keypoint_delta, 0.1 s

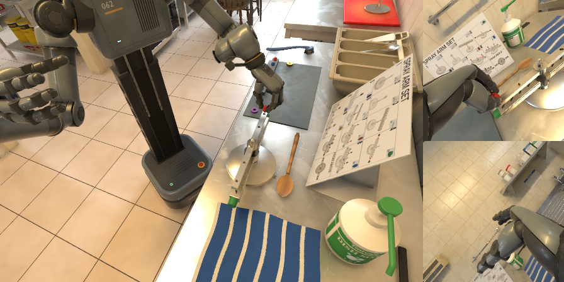R -268 180 310, 94 -11 32, 30 -18 -94, 96, tips 17 -13 122, 29 106 123, 6 107 125, -18 107 121. L 134 515 571, -5 100 -8, -85 -1 53, 9, tips 18 -34 124, 25 -60 125, 6 -58 123, -14 -43 56. Base. Camera 1529, -7 76 64, 100 9 0

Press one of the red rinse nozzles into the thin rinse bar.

R500500500t500500500 L500500500508500494493500504t502490497i499509497m500502499r500501500 B500500500
